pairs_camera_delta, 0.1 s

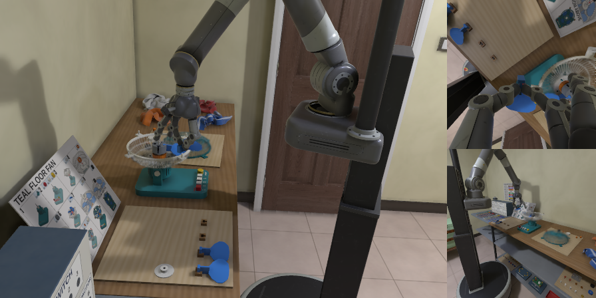R -138 -21 1314, -8 90 43, -77 -33 54, 0, tips 0 -14 175, 30 99 175, 0 8 177, -30 95 176. Base. Camera 805, 6 -91 -42

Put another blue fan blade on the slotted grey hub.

position x=-28 y=-28 z=+44 rotation rx=+0.6 ry=-10.2 rz=-4.7 thumb thumb_x=+0 thumb_y=+21 thumb_z=-11 index index_x=+0 index_y=+0 index_z=+0 middle middle_x=+0 middle_y=-35 middle_z=-22 ring ring_x=+0 ring_y=+0 ring_z=+0 | base forward=+0 left=+0 turn_left=+0.0
